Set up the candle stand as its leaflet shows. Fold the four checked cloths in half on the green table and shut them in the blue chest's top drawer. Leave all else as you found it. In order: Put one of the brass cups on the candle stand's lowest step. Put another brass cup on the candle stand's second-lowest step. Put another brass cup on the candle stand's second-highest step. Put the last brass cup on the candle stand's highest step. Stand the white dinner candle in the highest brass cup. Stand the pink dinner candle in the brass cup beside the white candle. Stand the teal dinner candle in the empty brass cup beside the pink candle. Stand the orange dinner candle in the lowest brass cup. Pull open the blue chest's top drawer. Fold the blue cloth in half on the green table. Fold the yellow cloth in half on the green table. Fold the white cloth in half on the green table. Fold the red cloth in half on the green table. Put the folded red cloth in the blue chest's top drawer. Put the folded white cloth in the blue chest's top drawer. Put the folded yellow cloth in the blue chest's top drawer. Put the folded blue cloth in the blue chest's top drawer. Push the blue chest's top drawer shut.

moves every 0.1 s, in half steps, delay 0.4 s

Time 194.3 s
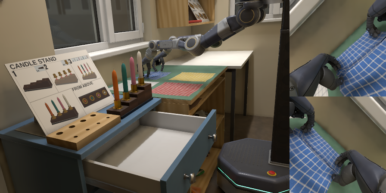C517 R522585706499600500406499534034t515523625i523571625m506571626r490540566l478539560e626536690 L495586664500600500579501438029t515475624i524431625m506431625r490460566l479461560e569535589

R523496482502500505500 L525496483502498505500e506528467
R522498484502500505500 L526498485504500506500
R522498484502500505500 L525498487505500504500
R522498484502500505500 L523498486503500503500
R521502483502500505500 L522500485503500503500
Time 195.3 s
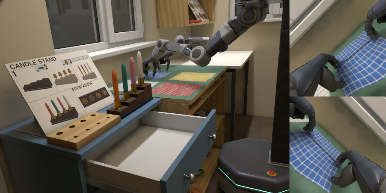C517 R530584699491599504407490534044t515517625i523576625m506576626r490540566l478539560e637546694 L505583658492600506579510439044t515483624i524423625m506424625r490460566l479461560e573549576

R503504499 L503506499
R503504499 L503504499
R503504499 L503504499
hold
R501506498 Lt500500501i500500501
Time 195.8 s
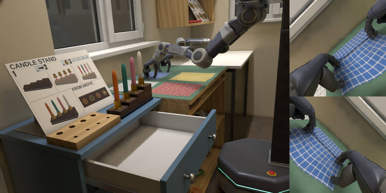C517 R531587699491600504407490534044t515517625i523576625m506576626r490540566l478539560e639548693 L505587658492599506579510439044t515483624i524423625m506424625r490460566l479461560e575551575

hold
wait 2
R505504498 L503504497
R508504497t501499500 L506504496
R511504494 L512504492t501501500
R517504490 L518502488i500501499
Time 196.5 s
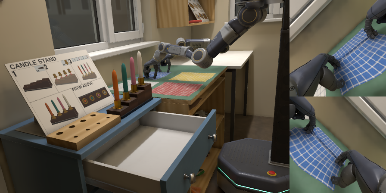C517 R531587699491600504407490534044t515518624i523576625m506576626r490540566l478539560e639548693 L505587658492599506578510439044t515482625i524423626m506424625r490460566l479461560e575551575

R521504487t501496500 L523502488t501504500i500500499
R522504485t501494500 L523502488t501505500
R521502487t501493501 L521502487t501505500
R522502490500500500500t501493501 L521502487t500506500
R520504489t500493501 L520502489t500506501
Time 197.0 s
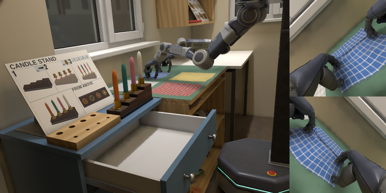C517 R533588697491599504407490534040t515521624i523576625m506576626r490540566l478539560e641550693 L508588656492599506579510439041t515480624i524424625m506424625r490460566l479461560e576553574

R521504487 L520502489
R521504487e514508502 L521502487
R521504487t500493501e514506502 L521502487t500506501
R521504487 L520502489
R520504489 L520504489
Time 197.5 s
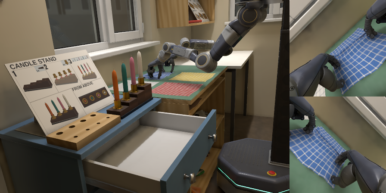C517 R538587695490599504407489534042t515519624i523576625m506576626r490540566l478539560e645553693 L512588654491599506578511439043t515481624i524424625m506424625r490460566l479461560e580557570

R517504490 L517504492
R512506492t500493500 L511504494t500506500
hold
hold
hold
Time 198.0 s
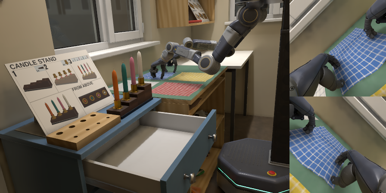C517 R542587692490599504407489534044t515518624i523576625m506576626r490540566l478539560e649555693 L517587651491599506578511439043t515482625i524424625m506424625r490460566l479461560e583560568

R506504496t500493501 L506504496t500507500
R510504493 L510504493
R512504492 L512502492
R515506491 L512502492
R514506493 L512502492
R511506494 L510502493
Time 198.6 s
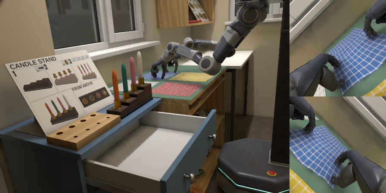C517 R544587692490599504407490534044t515517624i523576625m506576626r490540566l478539560e650556692 L519588651492599506578511439044t515482624i524424625m506424625r490460566l479461560e584560567

hold
R506506496 Lt501504501
Rt501492500 L503504499
Lt501503501
R503504497t501491500i500501500m500502499 L503502499t501505500i500499500m500499500
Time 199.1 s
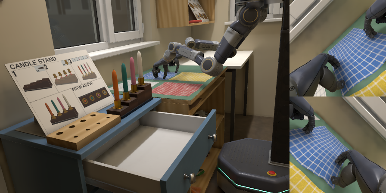C517 R546587690490599504407489534044t515518625i523576625m506576626r490540566l478539560e651557692 L521588649492599506579510439046t515484624i524424625m506424625r490460566l479461560e586562566

R503498497t501491500 L503498499
R501492498i500501500 L502490501m500499500
R492484503500500500500 L494484504500500500500
R485482509499500497500t500503500 L486482507499500497500t500498500
R478488515498500495500t499506500 L478488510497500497500t499496500
R473494517498500495500t499506500 L475494513497500497500
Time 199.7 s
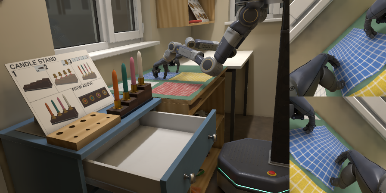C517 R546587690491600504407490534051t516511624i524577625m506578625r490540566l478539560e652557692 L521587649492600506579510439049t515487625i524423625m506423625r490460566l479461560e585562566

R472498518 L474496515497500497500
R472498518499500497500t500502500 L474496515497500497500t500499500
R473496517498500495500 L475496513497500497500
R475498517498500495500 L477498514497500497500
R476504516500500496500 L477504512497500497500
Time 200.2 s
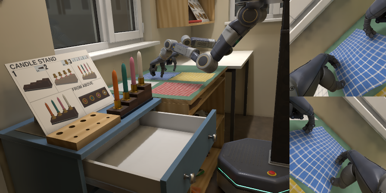C517 R541584694494600502406494534049t515514624i524577625m506578625r490540566l478539560e645553694 L516585652495600504579506439048t515485625i524423625m506422625r490460566l479461560e580557569

R479508513499500497500 L480508511497500497500
R488510508 L489512506
R499512502500500500500 L500512500
R503508499 L503506497
hold
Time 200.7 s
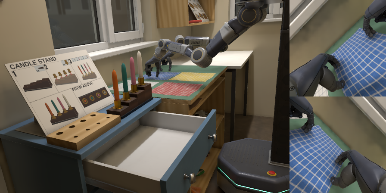C517 R533585699499600501406499534047t515515624i524577625m506578625r490540566l478539560e637546694 L509585656499600500579501438047t515485625i524423625m506422625r490460566l479461560e575550576

hold
hold
R506500496 L503500497e495498496
R509500495e504500506 L506502496
R511500496 L506502496
R508500497 L506504496
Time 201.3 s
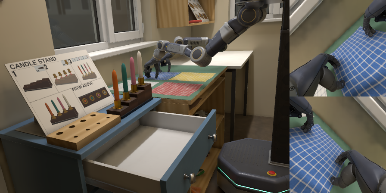C517 R532587699499600501406499534047t515515624i524577625m506578625r490540566l478539560e636545693 L508587656499600500579501439047t515485625i524423625m506422625r490460566l479461560e574549577

R506506496 L503506497
R503508497 L501506498
hold
hold
hold
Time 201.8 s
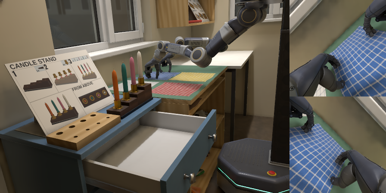C517 R534588698499600501406499534047t515515624i524577625m506578625r490540566l478539560e637546694 L509588656499600500579501439047t515485625i524423625m506422625r490460566l479461560e574550576

R499506502t501504500i500495500m500496500 L498506499t500495500i500504500m500505500
R497506503 L497506501
R495508502t500505500i500495500m500496500 L495506502i500504500m500505500
R492508503t500501500i500495500m500496501 L494506504t500494500i500504501m500505500
R492508503m500496501 L494506504t500499500m500505500
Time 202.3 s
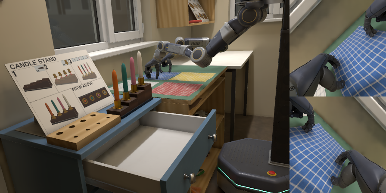C517 R534588698499600501406499534047t515516624i524577625m506578625r490540566l478539560e637546694 L509588656499600500579501439047t515485624i524423625m506422625r490460566l479461560e574550576

R492508503t501502500i500495500m500495500 L493506506i500505500m500505500
R492508503t501503500i500496500m500495500 L493508506i500506500m500505500
R492508503t501503500i500496500m500495500 L494508504i500505500m500505500
R492508503t501503500i500496500m500496500 L494508504t500497499i500505500m500505500
R492508503t501503500i500496500m500496500 L494508504i500505500m500505500
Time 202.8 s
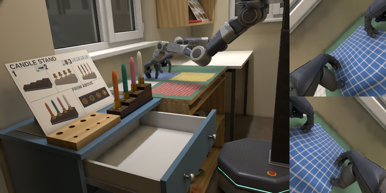C517 R532588699500600500406500534044t514511625i523569625m506571625r490540566l478539560e635545693 L507588657499600500579500439041t515485625i524430626m506429625r490460566l479461560e573548577

R494508504i500497501m500496501 L494508504i500505500m500505500
R494508504t501503500i500497501m501496501 L497508503i500504500m500504500
Ri501497500m501496500 Li500504500m500504500
Ri501496500m500496500 L500508500i500504500m500504500
Rm500496500 Li500504500m500504500
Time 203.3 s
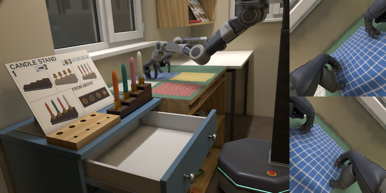C517 R530588699500600501406500534042t514506624i523562625m506563625r490540566l478539560e633543693 L506588658499600500579501439036t515489624i524438625m506437625r490460566l479461560e573547579

Rt500504500i500497500m500496500 L503508497i500504500m500504500
Ri500496500m500496500 Li500504500m500504500
R503510497i500496500m500495500 Li500505500m500505500
Ri500495500m500495500 Li500500499m500505500
Ri500495499m499500500 Lm500505500
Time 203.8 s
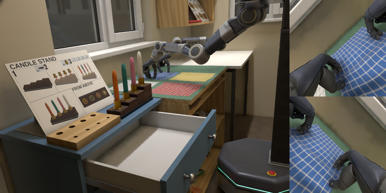C517 R529588700499600501406499534035t515505624i524554625m506555625r490540566l478539560e633543693 L504588659499600501579501439027t515487624i524446625m506445625r490460566l479461560e572546580

Rt500518499i498496498m499494497r500500499l500500499 Lt501483498i498508497m499504497r500500499l500500499
Rt502531496i496491496m499489494r500500497l501500497 Lt502472495i497513496m499509494r500500497l500500497
Rt503540492i496489495m499485492 Lt503466491i495517494m498512492l501500497
Rt503535491i497489495m499488494r500500497l501501497 Lt503473492i496512495m498510495r500500497l501499497
Rt503524492m499491497r500500497 Lt503475492m498510496r500500497l501499497
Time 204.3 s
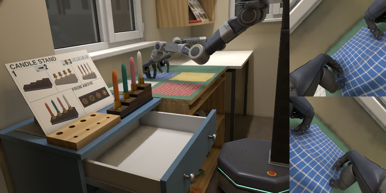C517 R528588700498600501406498534029t515507624i524548625m506553626r490540566l478539560e633543693 L504588659498600501579502439022t515486624i524448625m507451625r490460566l479461560e572546580

Rt503525492l500500498 Lt503473490i496510495r500500497
Rt503527491r500500497l500500498 Lt503472489m498510494r500500497l500500498
Rt503528490l500500498 Lt503471489r500500497l500500498
Ri497491495r500501497l500501498 Ll500500498
Rt503528490l500501498 Lr499499498l500499498
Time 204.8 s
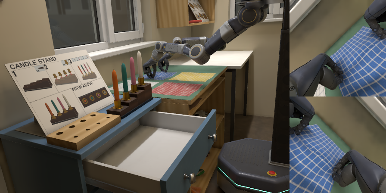C517 R529588700500600500406500534000t515527623i521541622m505540621r490540562l479540556e633543692 L505589658499600500579501439000t515471623i522457623m506457623r491460562l479460555e572546580

Rt503529490l500501498
Ri497492496r499501499 Lt503471489r500499499
Rm499492495r499501499l500501499 Lr500498499l500499499
hold
Rt503529489i497491495r500501499
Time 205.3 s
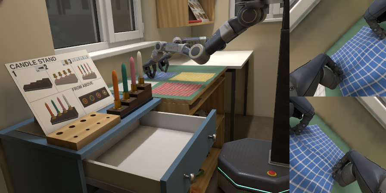C517 R529588700500600500406500534000t515527623i522541622m505540622r491541558l479541553e633543692 L505589658499600500579501439000t515470623i522457623m506458623r491460558l479460552e572546580

Lr500499499
hold
Rr500501500
hold
hold
R500506500 L500504500
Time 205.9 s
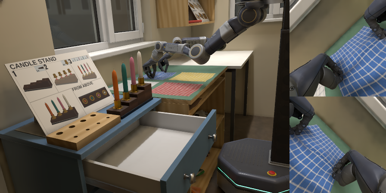C517 R529588700500600500406499534000t516528624i522542622m505541622r490542556l478542551e633543693 L505589658499600500579501439000t516470623i522456623m506458623r490458556l478458551e572546580

R501502498 L501500498
R503500499 L503498499
R503496499 L503494497
R503494497 L503492497
R503490497 L503490497
R505484498 L504484495
R504478500 L504478495
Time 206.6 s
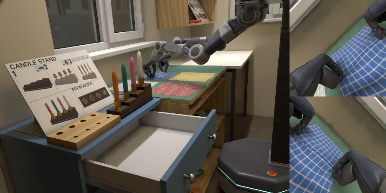C517 R529588700500600500406500534000t517529623i522542623m505540622r490543556l478542551e633543693 L505588658500600500579500439000t516469623i522456623m506457623r490457556l478458551e572546580

R504478502 L504478495
R504478500 L504478495
R503476499 L504478495
R503478499 L504476495
R505478498 L504478495
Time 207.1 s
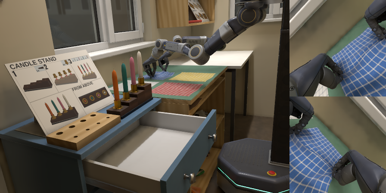C517 R530585700499600501406499534000t517531623i522544623m505538621r490543556l478542551e633543693 L505585658499600500579501439000t516469623i522456623m506457623r490457556l478458551e572546579

R505480498 L506480496
R504488500 L505486498
hold
hold
hold
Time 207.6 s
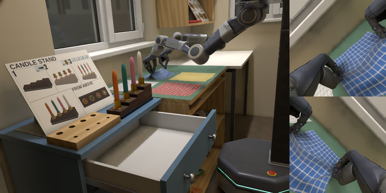C517 R531579700499600501406499534000t517531623i522544623m505538621r490543556l478542551e633542695 L506579657499600500579501439000t516469623i522456623m506457623r490457556l478458551e571546578

R501498498
hold
hold
hold
hold
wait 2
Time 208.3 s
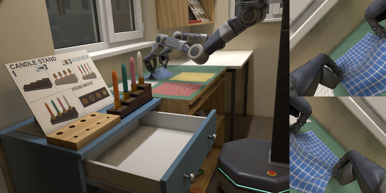C517 R531578700499600501406499534000t517531623i522544623m505538621r490543556l478542551e633541695 L506578657499600500579501439000t516469623i522456623m506457623r490457556l478458551e571546578

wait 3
R503494499 L501494498
R503490499 L502490496
R503482499 L503482497
R504474500 L505476498
R504468500 L503468497
R505466498 L504466495
R508466497e498484510 L507466494
R511466496 L510466493
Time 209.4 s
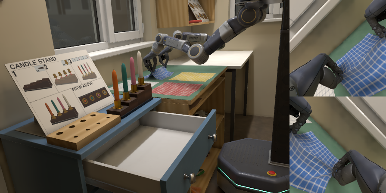C517 R531576700499600501406499534000t517531623i522544623m505538621r490543556l478542551e633541695 L506576656499600500579500439000t516469623i522456623m506457623r490457556l478458551e571545578

R513468495 L513466490
R517470492 L516468489
R519470491 L518472488e493494490
R522472490 L521474487
R523476488 L523474486
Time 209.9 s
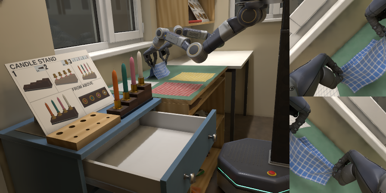C517 R532568700499600501406499534000t517531623i522544623m505538621r490543556l478542551e633538697 L507568656499600500579501439000t516469623i522456623m506457623r490457556l478458551e569543578

R523478486 L523476486
R525478487 L524478484
R525478487 L526480485
R525480489 L523482486
R520484489 L518484488
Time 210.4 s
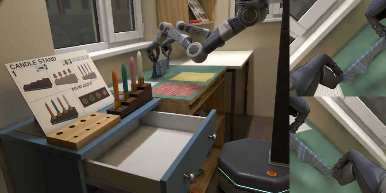C517 R537560697499600501406499534000t517531623i522544623m505538621r490543556l478542551e635538699 L513560652499600500579501439000t516469623i522456623m506457623r490457556l478458551e569543575

R515488491 L512488492
R511492496 L509492495
L506494496
hold
hold
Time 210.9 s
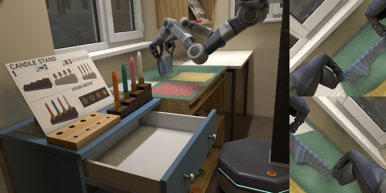C517 R543555694499600501406499534000t517531623i522544623m505538621r490543556l478542551e637539700 L518555649499600500579501439000t516469623i522456623m506457623r490457556l478458551e569545573

hold
hold
hold
hold
hold
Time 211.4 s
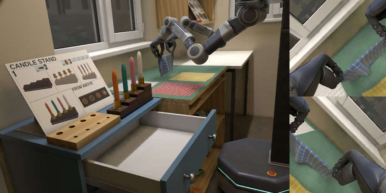C517 R544554693499600501406499534000t517531623i522544623m505538621r490543556l478542551e637539701 L520554648499600500579501439000t516469623i522456623m506457623r490457556l478458551e569545573

hold
hold
hold
hold
hold
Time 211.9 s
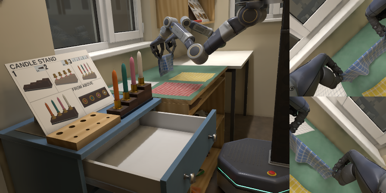C517 R544554693499600501406499534000t517531623i522544623m505538621r490543556l478542551e637539701 L520554648499600500579501439000t516469623i522456623m506457623r490457556l478458551e569545573

hold
hold
hold
hold
hold
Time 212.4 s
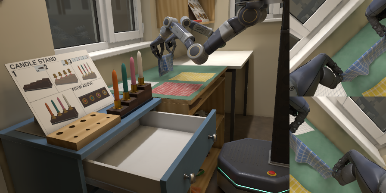C517 R544554693499600501406499534000t517531623i522544623m505538621r490543556l478542551e637539701 L520554648499600500579501439000t516469623i522456623m506457623r490457556l478458551e569545573

R505498498 L505500498
R509498495 L509500495
R517500490 L517500490
R525502487 L524500484
R530506482 L530504482
R530510482e518514504 L529510484
R519520491 L518520488
R505528498 L503528497
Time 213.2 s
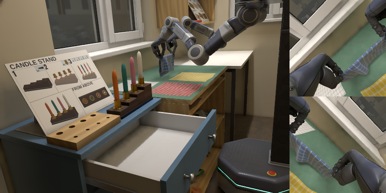C517 R547554692499600501406499534000t517531623i522544623m505538621r490543556l478542551e638540701 L522554647499600500579501439000t516469623i522456623m506457623r490457556l478458551e570546572

R490528507 L489530506
R479526513 L480526511
R474520515 L475520513
R474514515 L472514514
R474514515 L472514514
